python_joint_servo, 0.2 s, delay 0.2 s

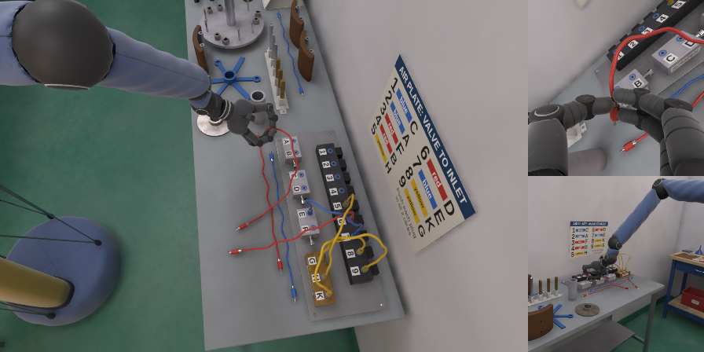R joints 10 98 -63 95 -25 -46 -65, 402 -1060 128, 16 -75 -64, -83 25 -50, 2, tips 0 -15 159, 15 5 160, -15 13 161. Torso joints 900. Base. Camera -252 -1130 1041, 46 7 -88, 13 -99 -1
arm.servo_j([0.178, 1.710, -1.094, 1.656, -0.445, -0.796, -1.129])
arm.gripper.move(0.002)
arm.move_thumb(0.000, -0.015, 0.159)
arm.move_index(0.015, 0.005, 0.160)
arm.move_middle(-0.015, 0.013, 0.161)
torso.move(0.900)
base.move(0.000, 0.000, 0.000)

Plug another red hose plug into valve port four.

arm.servo_j([0.160, 1.646, -1.066, 1.475, -0.555, -0.873, -1.244])
arm.gripper.move(0.000)
arm.move_thumb(0.000, -0.005, 0.153)
arm.move_index(0.015, -0.002, 0.156)
arm.move_middle(-0.015, 0.004, 0.156)
